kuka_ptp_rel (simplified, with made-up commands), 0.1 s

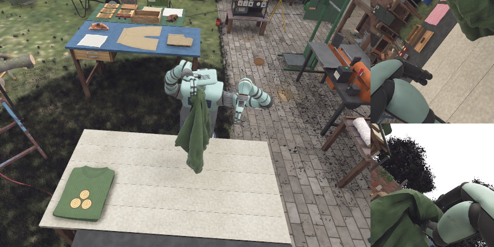R joints 158 32 -74 29 -115 56 -173, 670 5 635, 77 28 -57, 53 21 82, 3, tips 15 37 101, 18 53 106, 2 52 106. L joints 131 86 -53 103 147 -136 99, 489 267 356, 1 0 -100, -100 0 -1, 81, tips 13 10 103, 18 -89 104, 3 -90 105. Torso joints 95. Base. Camera 1563 105 1372, -68 -10 -73, -19 98 4

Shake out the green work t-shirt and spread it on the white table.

R: PTP_REL {A1 1.28, A2 -1.00, A3 -9.36, A4 -2.24, A5 11.18, A6 -3.34, A7 -1.07}
R: GRIP(0.0)
L: PTP_REL {A1 -0.91, A2 -0.60, A3 0.06, A4 -0.77, A5 -1.02, A6 0.57, A7 -0.88}
SET_torso({t1 2.9})
